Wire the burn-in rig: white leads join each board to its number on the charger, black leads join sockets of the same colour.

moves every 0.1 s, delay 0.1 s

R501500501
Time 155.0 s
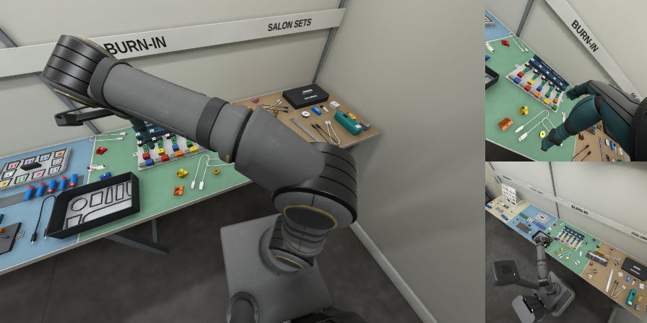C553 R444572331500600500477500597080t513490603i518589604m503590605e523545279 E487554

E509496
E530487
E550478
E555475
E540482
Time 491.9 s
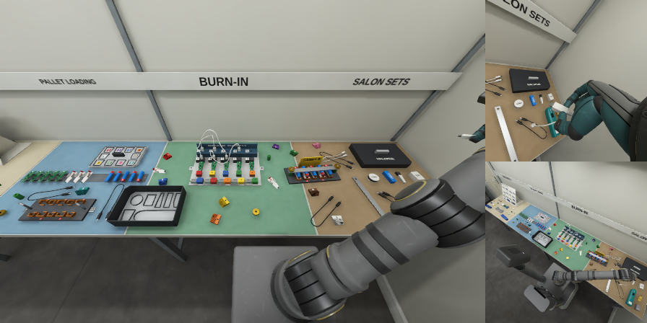C547 R658572340498600507582497557003t515527590i515548592m505538553e580563284 E500548

hold
hold
hold
hold
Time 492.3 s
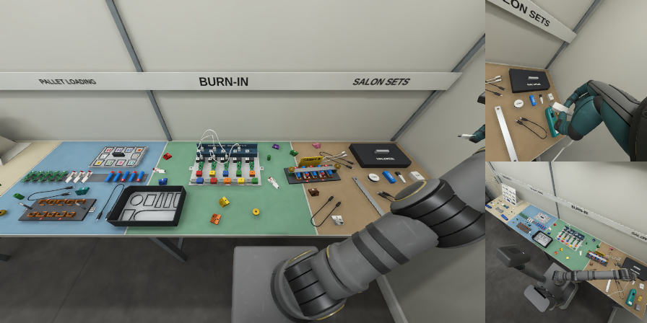C547 R658572340498600507582497557003t515527590i515548592m505538553e580563284 E500548

hold
hold
hold
hold
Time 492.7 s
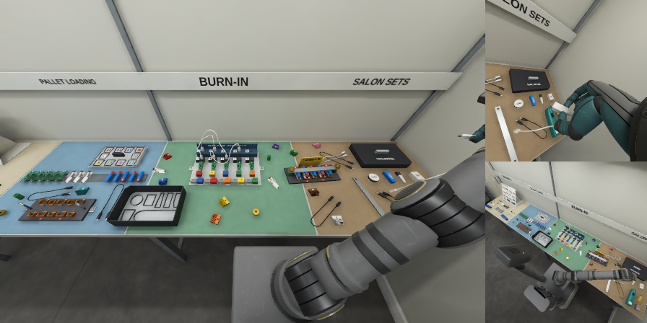C547 R658572340498600507582497557003t515527590i515548592m505538553e580563284 E500548

hold
hold
hold
hold
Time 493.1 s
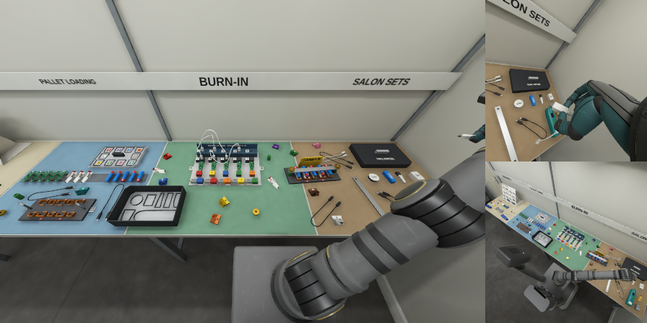C547 R658572340498600507582497557003t515527590i515548592m505538553e580563284 E500548

hold
hold
hold
hold
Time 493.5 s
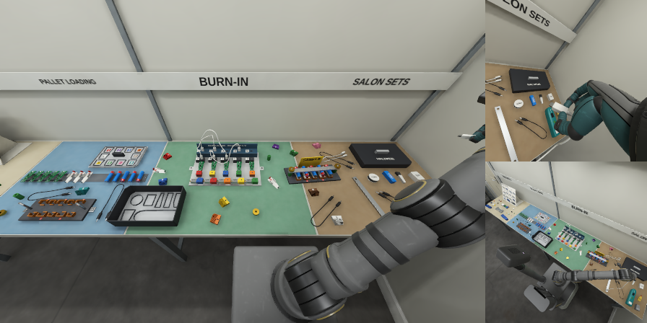C547 R658572340498600507582497557003t515527590i515548592m505538553e580563284 E500548

hold
hold
hold
hold
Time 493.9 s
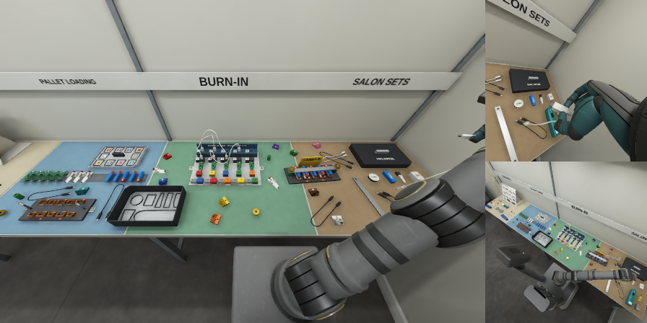C547 R658572340498600507582497557003t515527590i515548592m505538553e580563284 E500548

hold
hold
hold
hold
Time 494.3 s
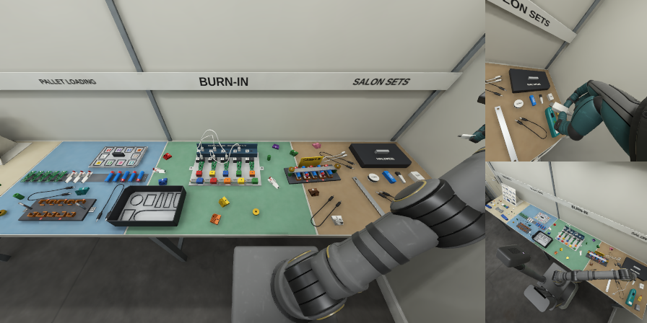C547 R658572340498600507582497557003t515527590i515548592m505538553e580563284 E500548

hold
hold
hold
hold
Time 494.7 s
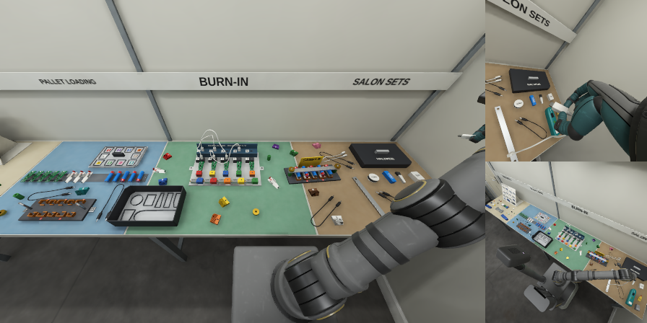C547 R658572340498600507582497557003t515527590i515548592m505538553e580563284 E500548

hold
hold
hold
hold
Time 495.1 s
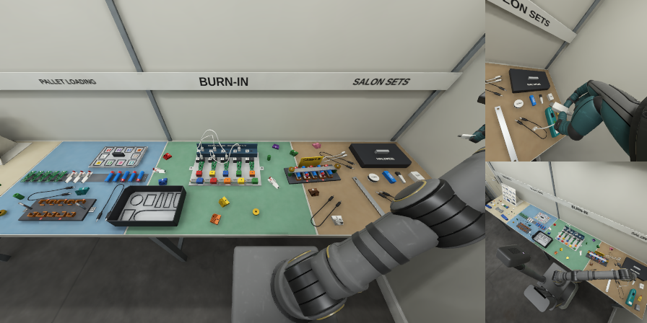C547 R658572340498600507582497557003t515527590i515548592m505538553e580563284 E500548

hold
hold
hold
hold
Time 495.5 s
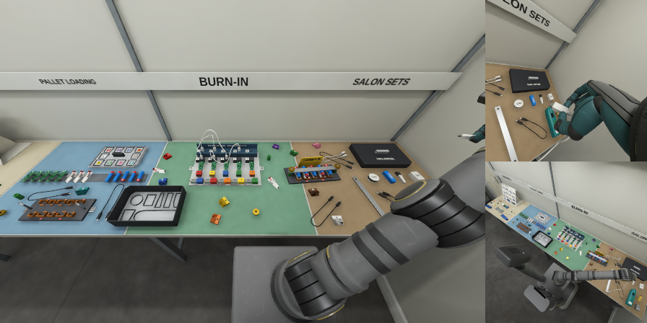C547 R658572340498600507582497557003t515527590i515548592m505538553e580563284 E500548

hold
hold
hold
hold
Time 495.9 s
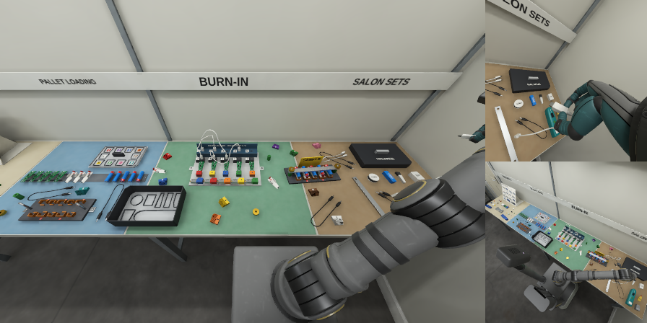C547 R658572340498600507582497557003t515527590i515548592m505538553e580563284 E500548

hold
hold
hold
hold
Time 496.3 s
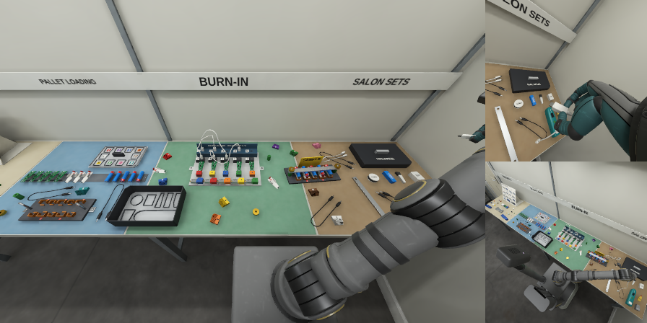C547 R658572340498600507582497557003t515527590i515548592m505538553e580563284 E500548

hold
hold
hold
hold
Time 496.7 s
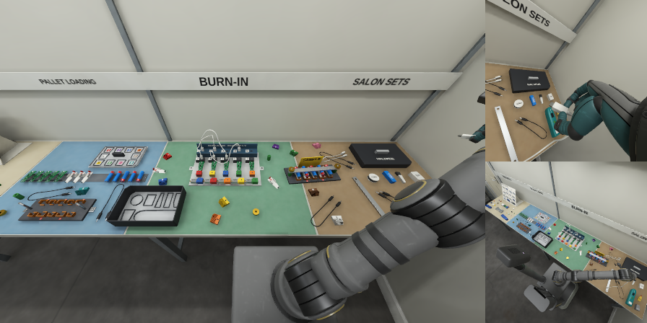C547 R658572340498600507582497557003t515527590i515548592m505538553e580563284 E500548

hold
hold
hold
hold
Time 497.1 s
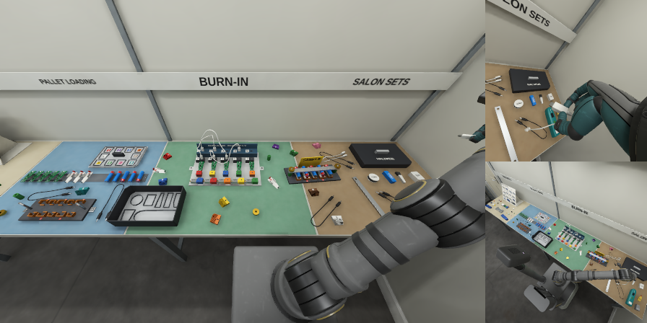C547 R658572340498600507582497557003t515527590i515548592m505538553e580563284 E500548

hold
hold
hold
hold
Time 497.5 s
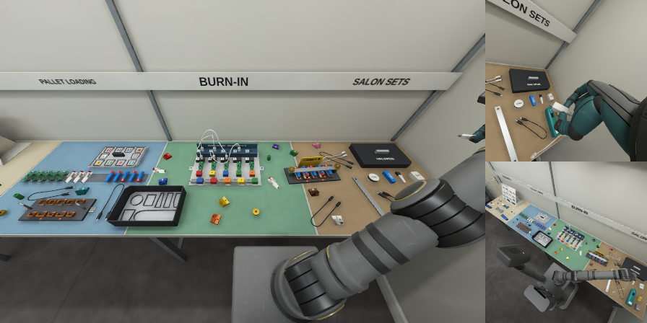C547 R658572340498600507582497557003t515527590i515548592m505538553e580563284 E500548

hold
hold
hold
hold
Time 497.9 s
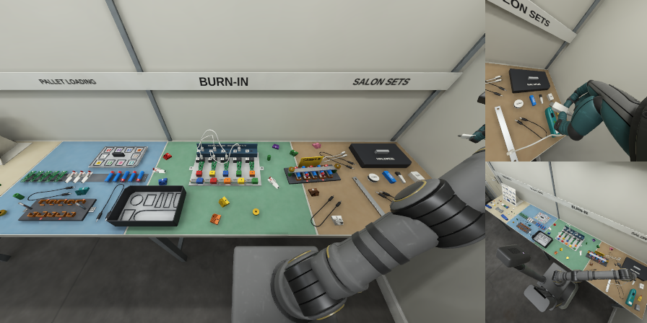C547 R658572340498600507582497557003t515527590i515548592m505538553e580563284 E500548

hold
hold
hold
hold
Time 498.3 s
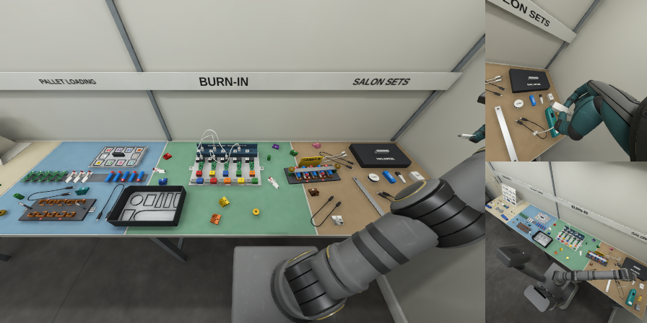C547 R658572340498600507582497557003t515527590i515548592m505538553e580563284 E500548

hold
hold
hold
hold
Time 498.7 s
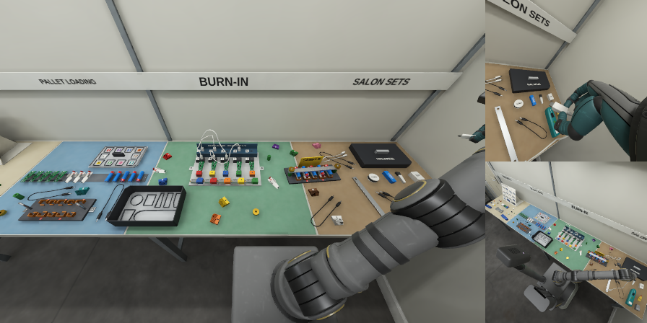C547 R658572340498600507582497557003t515527590i515548592m505538553e580563284 E500548

hold
hold
hold
hold
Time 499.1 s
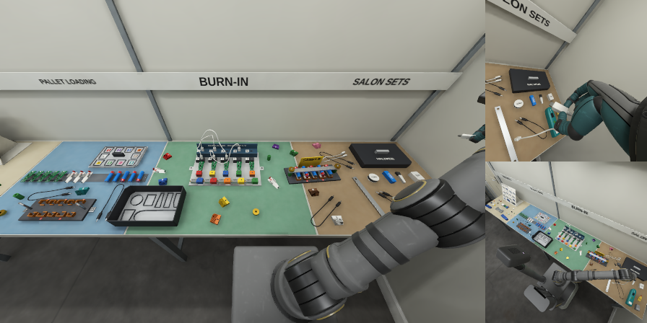C547 R658572340498600507582497557003t515527590i515548592m505538553e580563284 E500548

hold
hold
hold
hold
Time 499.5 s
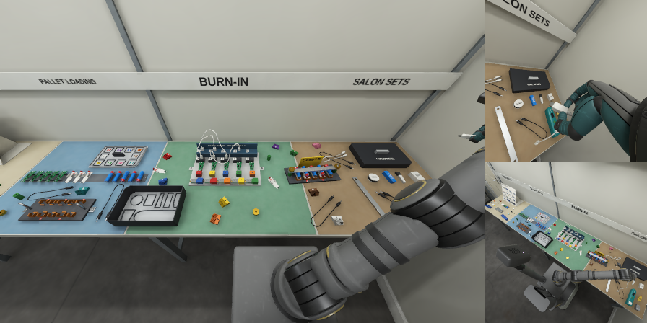C547 R658572340498600507582497557003t515527590i515548592m505538553e580563284 E500548

hold
hold
hold
hold
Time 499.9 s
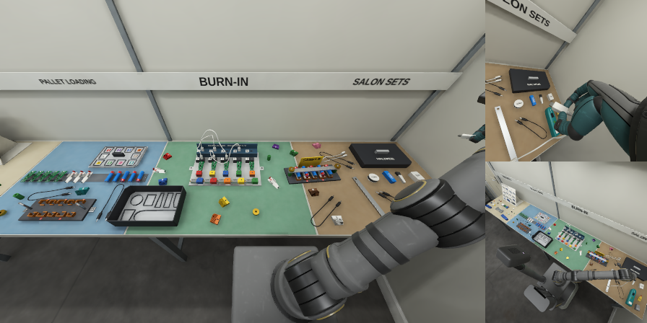C547 R658572340498600507582497557003t515527590i515548592m505538553e580563284 E500548

hold
hold
hold
hold
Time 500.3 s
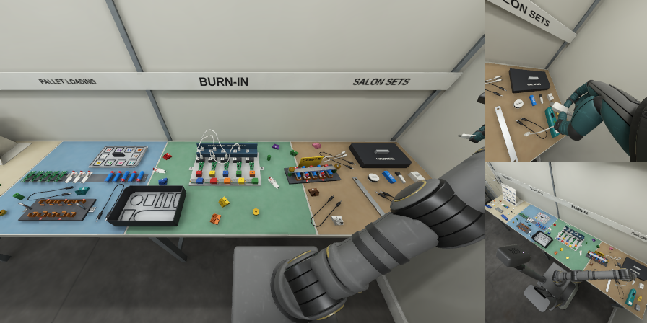C547 R658572340498600507582497557003t515527590i515548592m505538553e580563284 E500548

R489497502498496500500
R477495502497492499500t500506498i502492495
R463490503495486499500
R454487502494483498500
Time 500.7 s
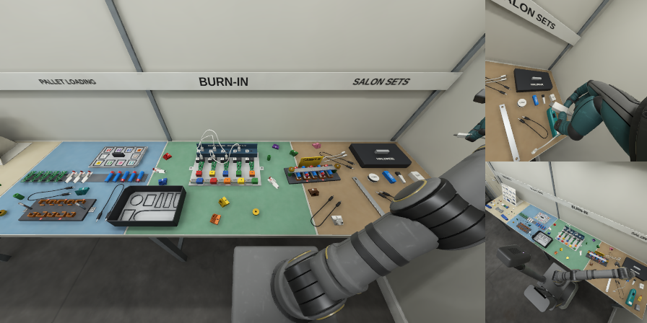C547 R653571340498600505579498562003t515527590i516548592m505538553e577561283 E500548

R451485505493480498500t500507497
R451485507492479498500t500509496i501491494
R454485511492479498500t501510496i501489493
R457486514492479498500t501512495i502488492
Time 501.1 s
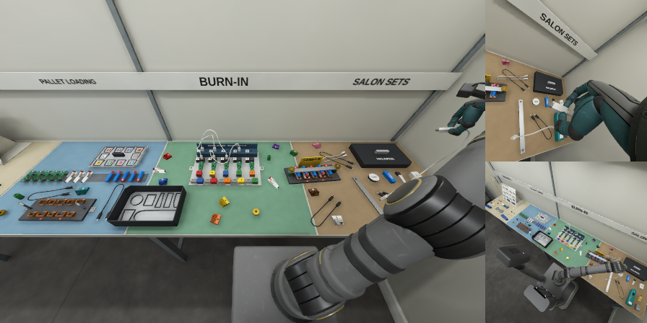C547 R636565342501600496561502579003t514527590i516548592m505538553e568554279 E500548

R458487516493478498500t501511496i501489493
R458489517493478497500t501506498i500493496
R457490518493478497500
R455492519493479496500
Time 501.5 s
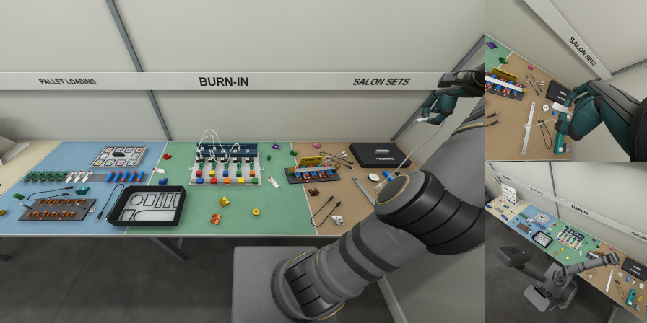C547 R621561347507599488539508592003t514527591i517548592m505538553e563552280 E500548

R453494521493479497500
R451496522493479496500
R449497523494479496500
R447498523494478496500
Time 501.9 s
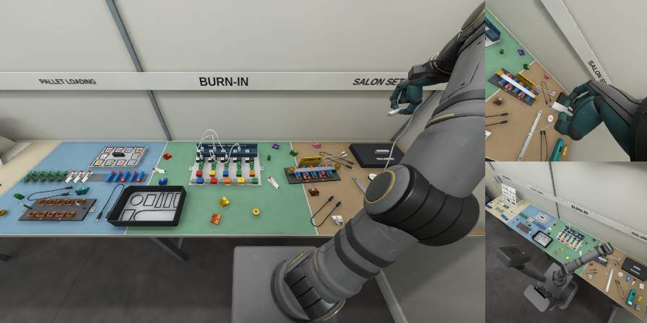C547 R605559354516597482514516598003t515527591i517548592m505538553e560551282 E500548

R443500523494478496500e492500508
R440501523494478495500
R438501522495479495500
R436501520495480495500
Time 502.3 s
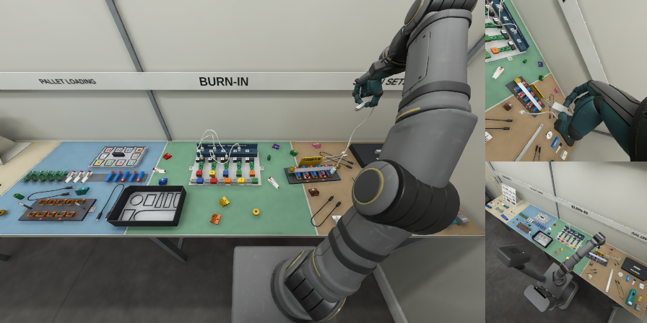C547 R585559362527594481489523597003t515527591i517548592m505538553e556551285 E500548

R435501516495480496500
R434502513495480496500
R434501508496481495500
R433502505496481495500
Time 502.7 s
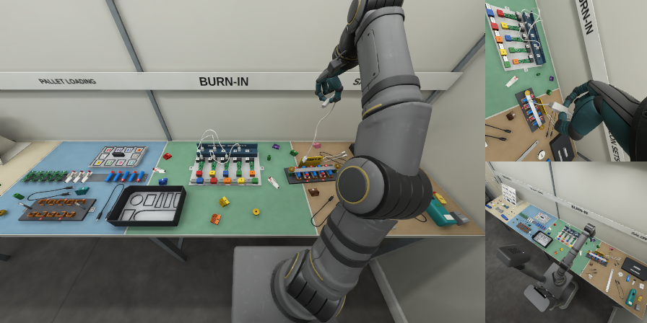C547 R562559367537591483467530590003t515527591i517548592m505538553e551551288 E500548

R433502501497481495500
R434502498496481495500
R434503494496481495500
R434503492496480495500t502507497
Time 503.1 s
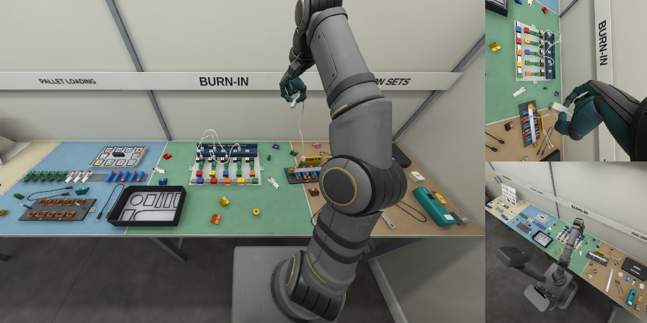C547 R538560368547588489450537578003t515527591i517548592m505538553e545551290 E500548

R435505488497479495500
R436506486497479495500
R438508484497479494500
R440509483497479494500
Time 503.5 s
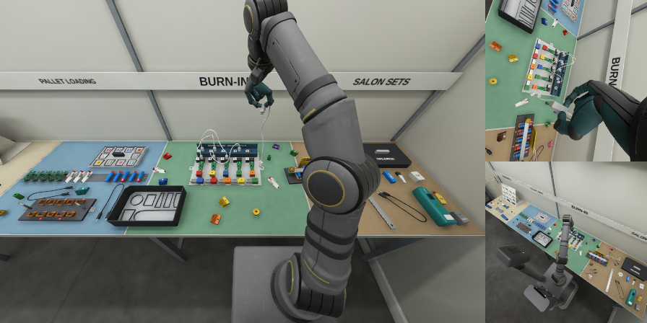C547 R515562364555584498434544561003t516527591i517548592m505538553e539552292 E500548

R444510482497478494500
R448512481497478494500e485505506
R455514477498478494500
R461515474498479494500
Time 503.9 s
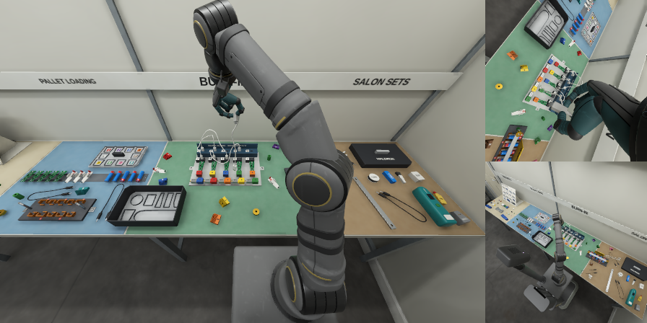C547 R495566358560579511425552541003t516527591i517548592m505538553e533554294 E500548

R464516474499479494500
R464517479498479493500
R460518487498478494500
R458518494498479494500
